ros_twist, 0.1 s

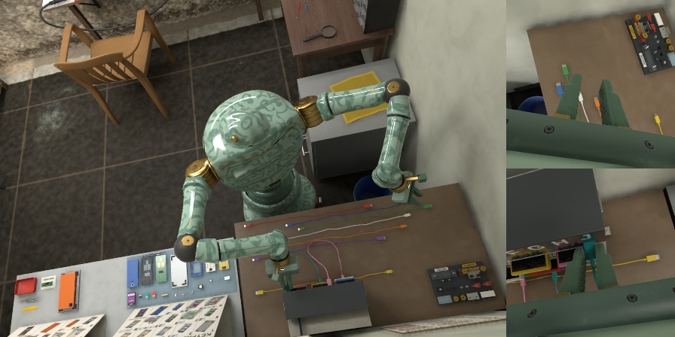R 576 -172 198, 58 -22 -79, -36 -93 0, 14. L 555 399 221, 49 43 -76, 67 -75 1, 25. Base. Camera 727 -107 1577, -41 3 -91, 48 86 -18

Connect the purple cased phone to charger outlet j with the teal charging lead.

right_twist: {linear: {x: -0.037, y: 0.016, z: -0.001}, angular: {x: 0.00, y: 0.00, z: 0.00}}
right_gripper: {position: 0.024}
left_twist: {linear: {x: 0.000, y: 0.000, z: 0.000}, angular: {x: 0.00, y: 0.00, z: 0.00}}
left_gripper: {position: 0.025}
cmd_vel: {linear: {x: 0.000, y: 0.000}, angular: {z: 0.00}}
